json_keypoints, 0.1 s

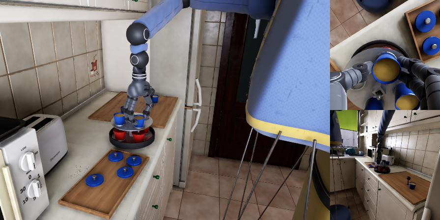R 620 -81 1030, 0 1 -100, 37 93 1, 43, tips 0 -33 177, 15 33 178, -15 33 178. Base. Camera 156 759 1462, 35 -86 -38, -92 -39 4
{"arm": {"points": [620.2, -81.7, 1149.7, 608.7, -110.1, 1029.4, 631.8, -51.5, 1029.9], "thumb": [0.0, -32.5, 176.5], "index": [15.2, 32.7, 178.1], "middle": [-15.2, 33.2, 177.9]}, "base": [0.0, 0.0, 0.000]}

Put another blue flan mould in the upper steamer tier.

{"arm": {"points": [620.3, -81.9, 1149.4, 608.2, -111.5, 1029.1, 632.4, -50.2, 1029.7], "thumb": [0.0, -34.6, 176.5], "index": [15.2, 35.2, 178.1], "middle": [-15.2, 35.2, 177.9]}}
